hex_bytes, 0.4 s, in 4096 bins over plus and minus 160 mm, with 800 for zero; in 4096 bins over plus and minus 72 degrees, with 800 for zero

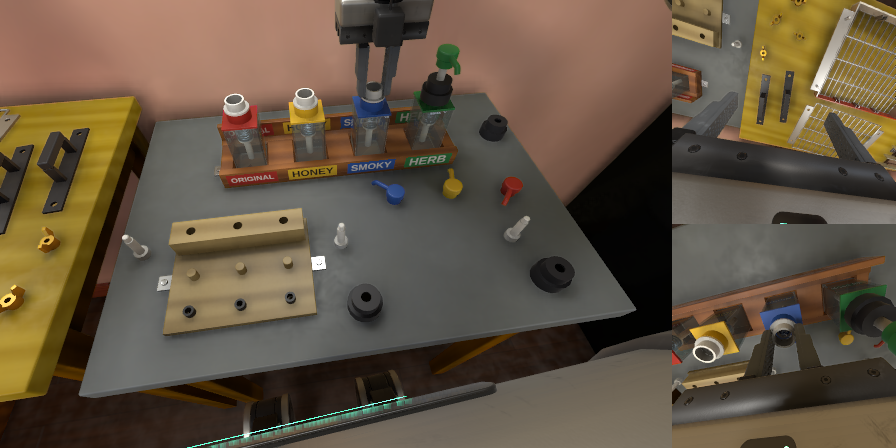R 57 267 430, 0 100 0, 99 0 14, 26. L -439 104 220, 0 100 0, -98 0 -20, 110. Base. Head -11 56. Camera 1210, 0 83 56, 100 0 0

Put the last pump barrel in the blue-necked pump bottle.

8017FE8058008008009F7800800800800800800000800800800800800
